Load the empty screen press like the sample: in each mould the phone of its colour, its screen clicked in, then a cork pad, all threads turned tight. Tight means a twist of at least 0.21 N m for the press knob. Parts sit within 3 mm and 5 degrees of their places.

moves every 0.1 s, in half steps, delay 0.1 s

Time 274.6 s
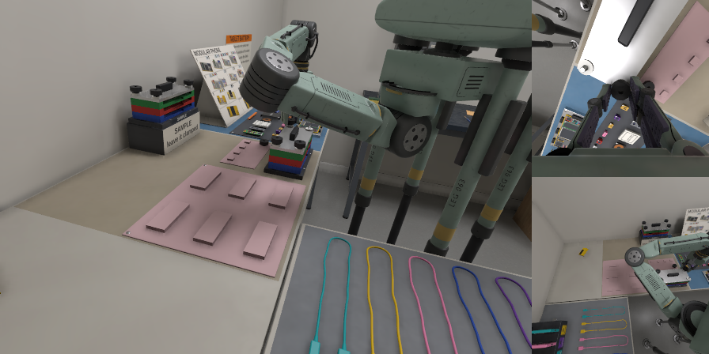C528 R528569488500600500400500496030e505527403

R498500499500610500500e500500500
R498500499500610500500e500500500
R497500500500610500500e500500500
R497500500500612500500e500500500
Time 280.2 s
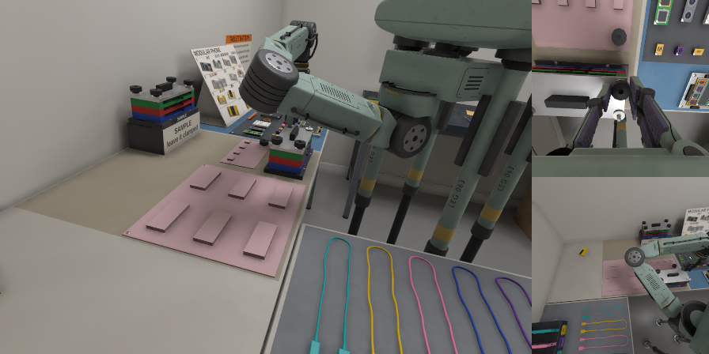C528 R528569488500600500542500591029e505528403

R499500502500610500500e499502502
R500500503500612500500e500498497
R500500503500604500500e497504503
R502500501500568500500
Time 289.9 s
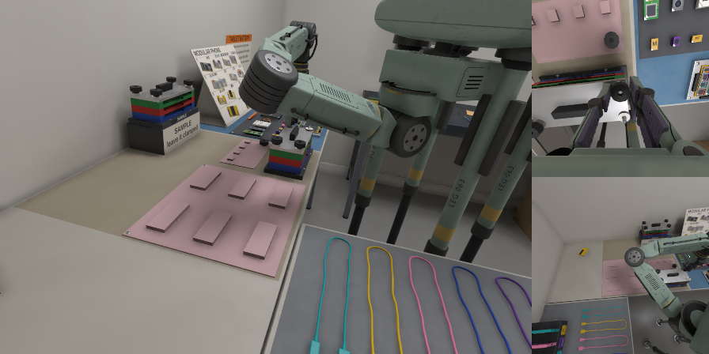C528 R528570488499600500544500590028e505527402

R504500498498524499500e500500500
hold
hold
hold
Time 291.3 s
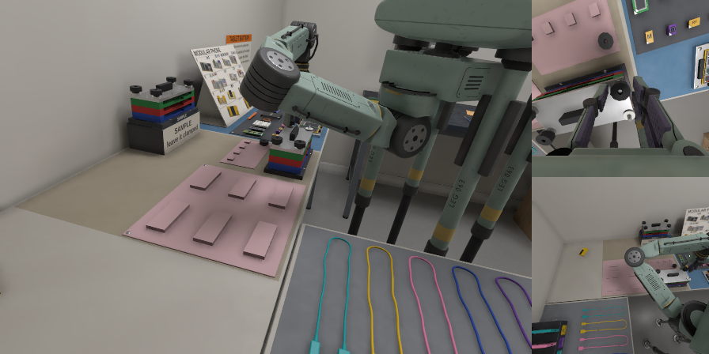C528 R528569488500600500552500585040e506527402

R500476500500472500500
R497472500500466500503
R487480502500462500500e512472495
R475490505500460500500e511476496
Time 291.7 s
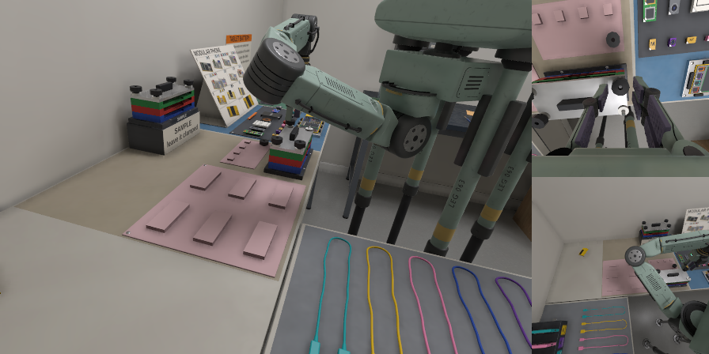C528 R527564488499600500530500595043e508522402

R469498505498462499500e508482494
R466500506500462500500e508484496
R466500506500460500500e508484496
R466500506500460500500e507486498
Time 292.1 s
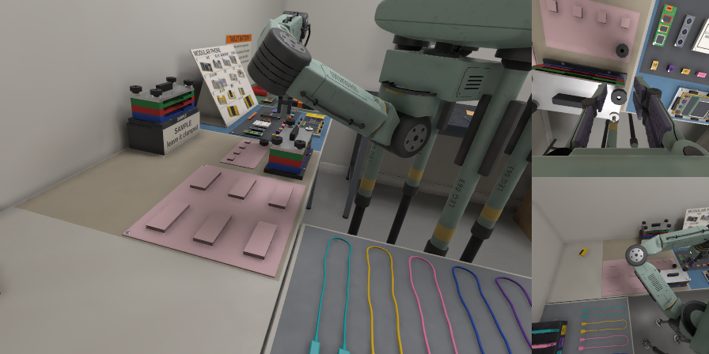C528 R520564489500600500502500600042e510518401

R466500506500462500500e506488500
R466500506502462501500e496506502
R466500506502460501500e489520507
R469502505500462500500
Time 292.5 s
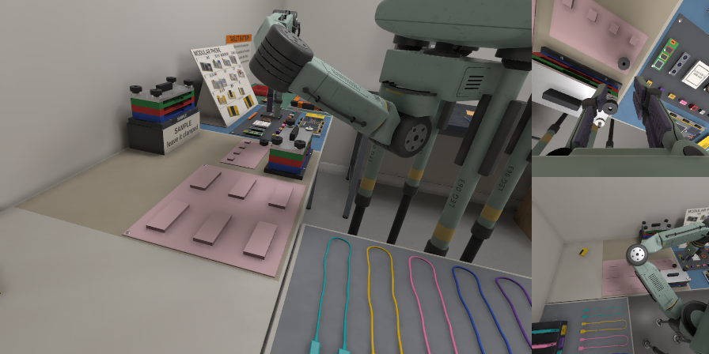C528 R513564491500600500473500596042e509519402

R473508504500462500500
R480514504500460500500
R489524501500460500500
R494528500499462502500e495510496
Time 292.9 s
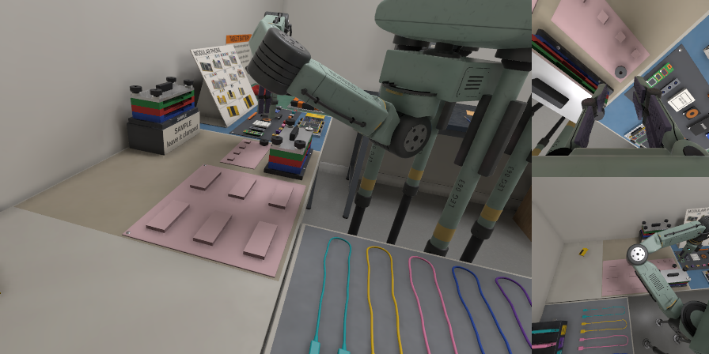C528 R509567492501600500447500585042e509519402

R498532499499462502500e488526498
R500534500500462500500
R500534500500462500500
R502534501500464500500
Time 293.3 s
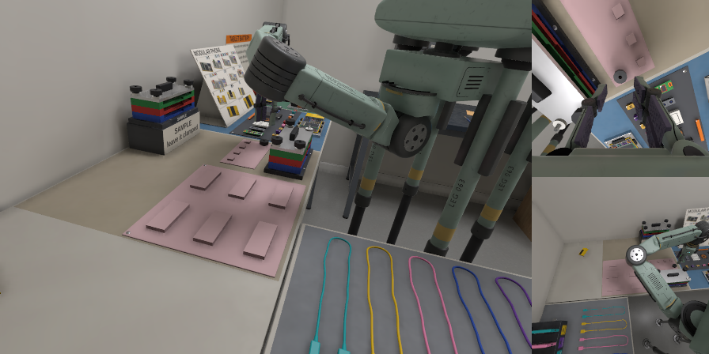C528 R509574491500600499425501566042e507522402

R502532501502474501500
R500534500502482501500
R500528500e500504497
R498520499
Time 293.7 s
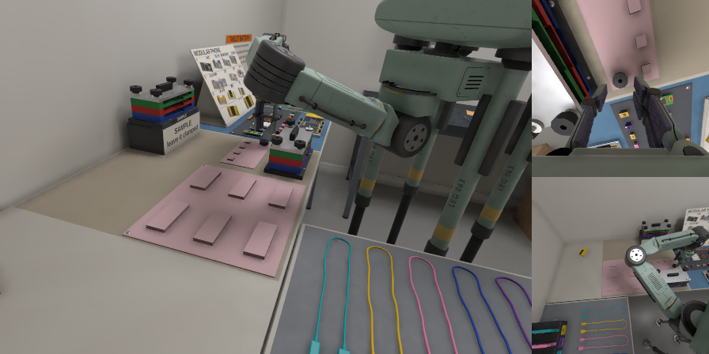C528 R509581492500600500416500555042e507523401

R500512500
R500506500
hold
hold
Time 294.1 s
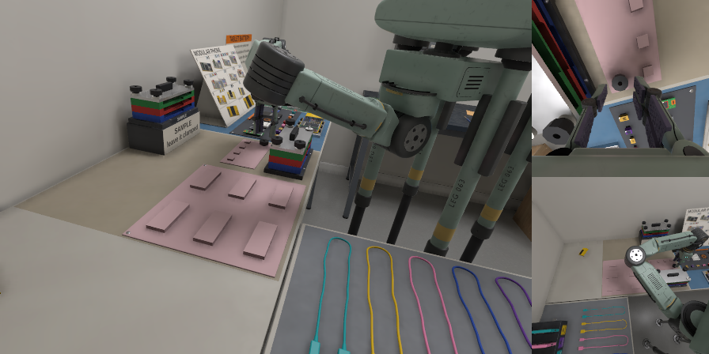C528 R509582492500600500417500555042e507524401

R501510498498494499500
R500520497498490499500
R498528499500490500500
R498530499502492501500
R500528500
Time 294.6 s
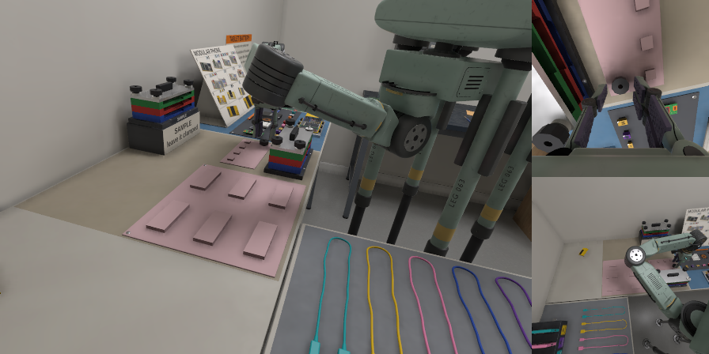C528 R509587491500600500413500550042e506526401

R500524500
hold
R500504500
hold
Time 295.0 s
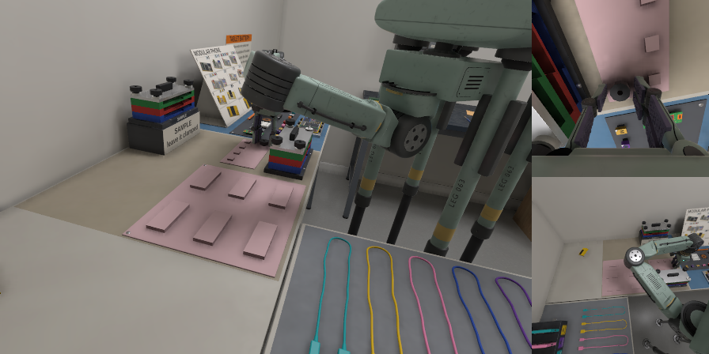C528 R508591491500600500413500549043e506528401

R500500500500500500480
hold
hold
hold
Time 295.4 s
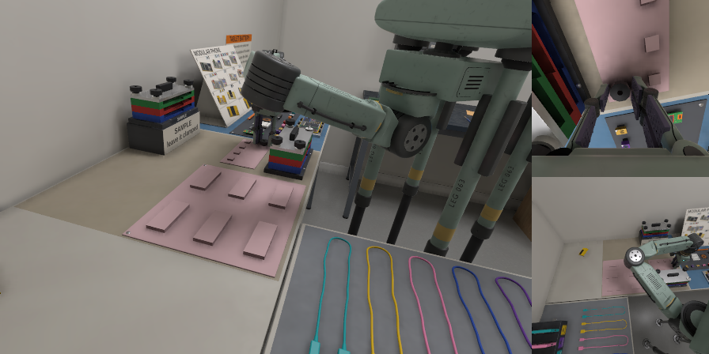C528 R508591491500600500413500549030e506528401

hold
hold
R500500500500500500492
hold
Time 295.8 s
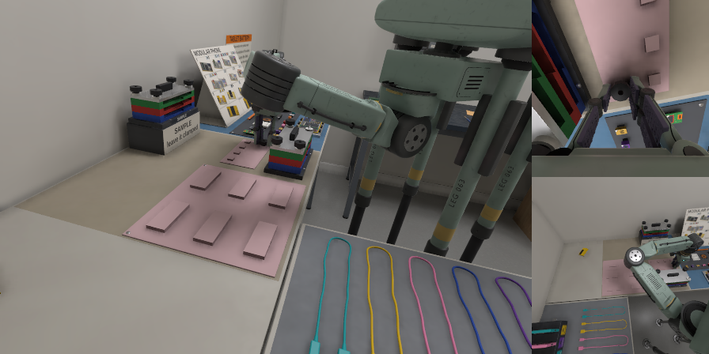C528 R508591491500600500413500549029e506528401

hold
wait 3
R500478500e506484500
R500454500500498500500e510472501
R500442500500484500500
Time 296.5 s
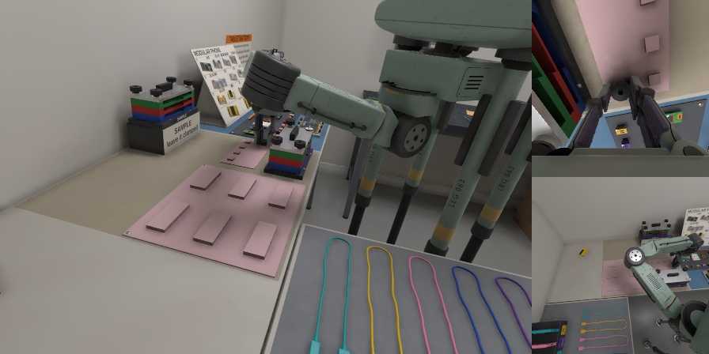C528 R508588491500600500413500549029e507525401

R500444500498470499500e503486503
R500444500498464499500e499496504
R500446500500462500500
R502448501500462500500
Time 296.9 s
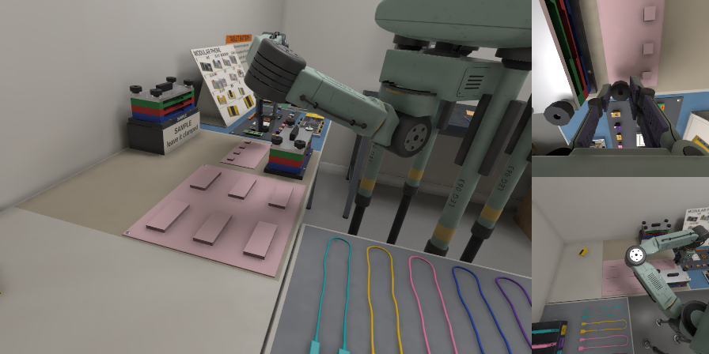C528 R508576491500600500404500530029e508522401

R503448500500462500500e506482505
R510456498500462500500e500498503
R520466496500460500500
R532476493500460500500
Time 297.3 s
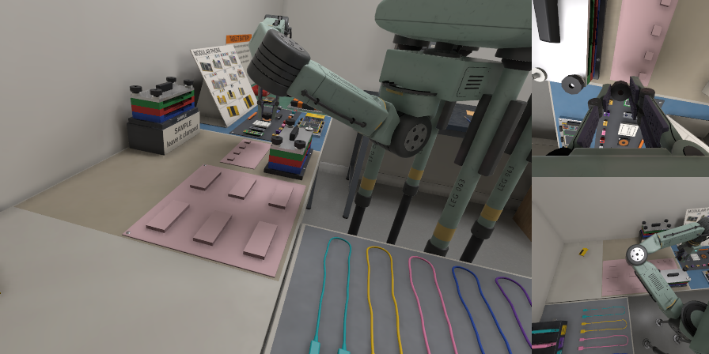C528 R510566491500600500400500501029e509519401

R545486491498462499500e508488494
R552494489498462499500e498506496
R552498489500462500500
R553498490501462498500e506492492
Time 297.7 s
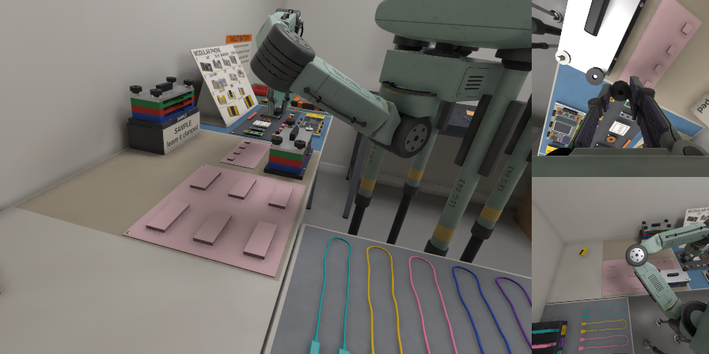C528 R519563489500600500404500473029e510517400

R554500488501462498500e501502498
R553500490498462499500e500500497
R553500490498460499500e499500502
R553498490500462500500e497504503
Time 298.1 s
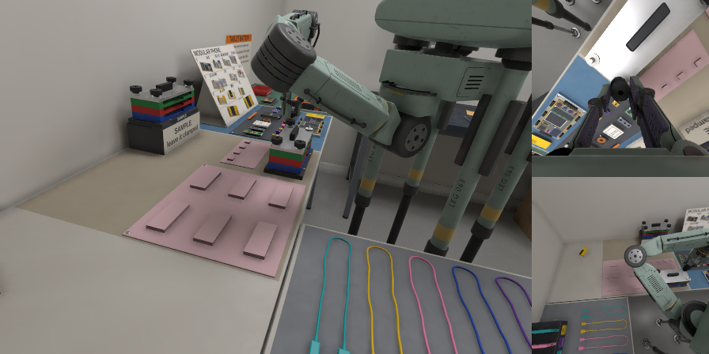C528 R531563486499600500415499447029e511516399

R552500489501462498500e503496500
R547502490500464497500e500496503
R542502491498470499500e494504508
R526512494500480500500e494510508
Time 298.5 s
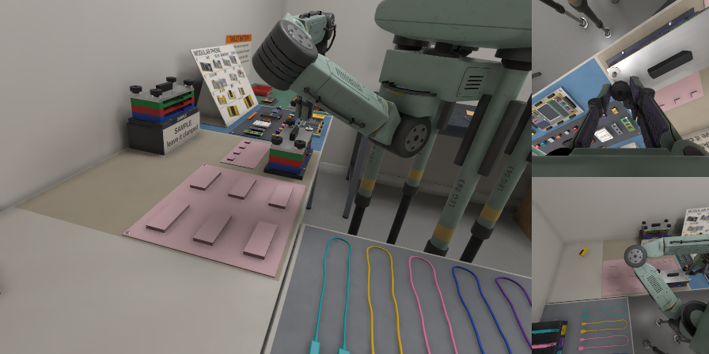C528 R541563484500600500432500427029e511516400

R513520498
R503514500
hold
R500500500
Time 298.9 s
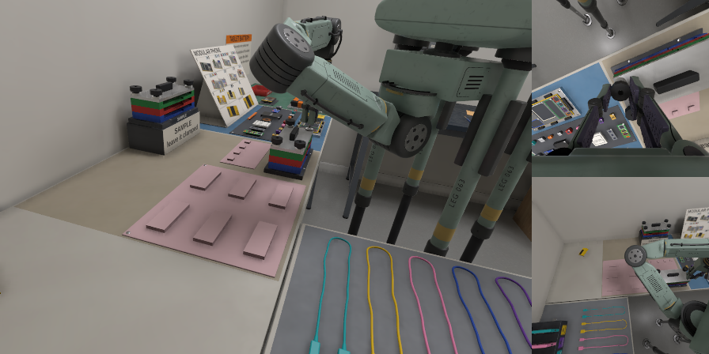C528 R544566483500600500437500423029e510517400

R500500500500498500500
hold
hold
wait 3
R500504500
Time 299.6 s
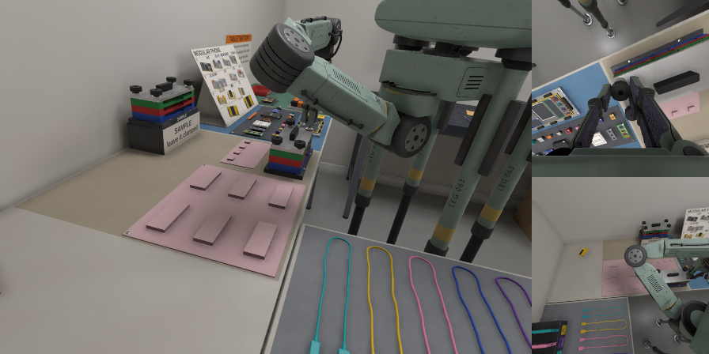C528 R544566483500600500437500422029e510517400

R500510500
R500512500
R500510500
R500510500
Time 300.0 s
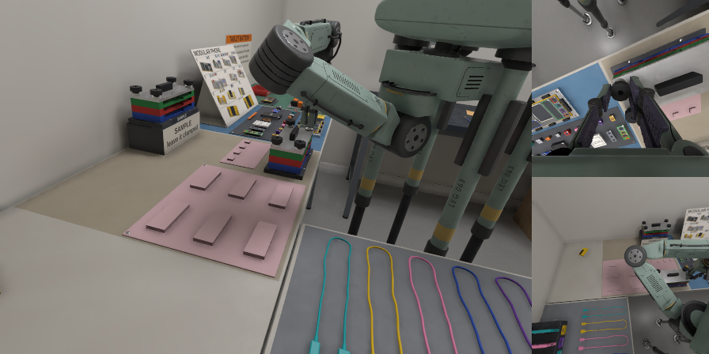C528 R544568483500600500437500422029e510518400

R500508500
R500506500
hold
hold
R500504500500546500500
